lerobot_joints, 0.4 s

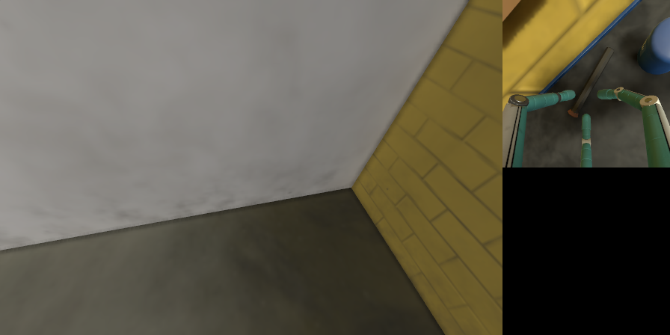R joints 89 16 -97 75 67 -75 -126, 780 -50 1050, 39 -8 -92, -91 -18 -37, 42, tips 0 -28 199, 24 14 199, -24 14 200. Torso joints 466. Base. Camera 2137 -1655 1567, -22 -62 -75, -94 33 1
{"j1.pos": 88.7, "j2.pos": 16.3, "j3.pos": -97.3, "j4.pos": 75.1, "j5.pos": 67.4, "j6.pos": -75.4, "j7.pos": -125.8, "grip.pos": 24, "thumb_x.pos": 0.0, "thumb_y.pos": -27.5, "thumb_z.pos": 199.4, "index_x.pos": 23.8, "index_y.pos": 13.7, "index_z.pos": 199.4, "middle_x.pos": -23.9, "middle_y.pos": 13.8, "middle_z.pos": 199.8, "t1.pos": 465.6, "forward.pos": 0.0, "left.pos": 0.0, "turn_left.pos": 0.0}

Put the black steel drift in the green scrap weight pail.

{"j1.pos": 85.1, "j2.pos": 13.1, "j3.pos": -93.6, "j4.pos": 57.0, "j5.pos": 77.5, "j6.pos": -71.8, "j7.pos": -144.5, "grip.pos": 24, "thumb_x.pos": 0.0, "thumb_y.pos": -27.8, "thumb_z.pos": 199.5, "index_x.pos": 23.2, "index_y.pos": 13.7, "index_z.pos": 199.6, "middle_x.pos": -24.1, "middle_y.pos": 13.8, "middle_z.pos": 199.8, "t1.pos": 465.6, "forward.pos": 0.0, "left.pos": -0.1, "turn_left.pos": 0.0}
